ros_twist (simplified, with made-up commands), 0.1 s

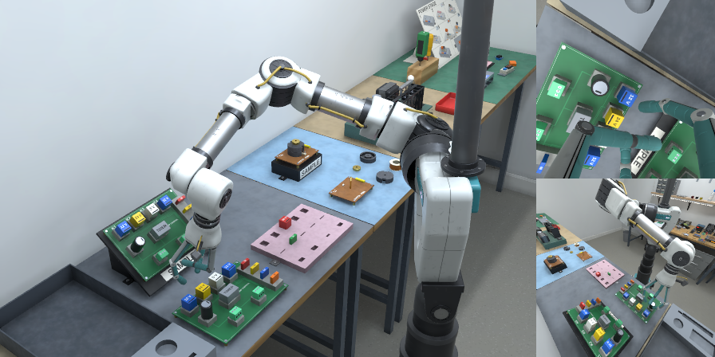R 583 7 129, 23 -14 -96, 83 -50 27, 51, tips 0 41 169, 23 13 199, -25 14 200. Base. Camera 267 1154 1118, 10 -85 -52, -99 -10 -2

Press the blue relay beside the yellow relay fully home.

twist: {linear: {x: -0.050, y: 0.002, z: 0.101}, angular: {x: 0.57, y: 0.90, z: 0.00}}
gripper: {position: 0.051}
thumb: {thumb_x: 0.000, thumb_y: 0.000, thumb_z: 0.000}
index: {index_x: 0.000, index_y: 0.000, index_z: 0.000}
middle: {middle_x: 0.000, middle_y: 0.000, middle_z: 0.000}
cmd_vel: {linear: {x: 0.000, y: 0.000}, angular: {z: 0.00}}
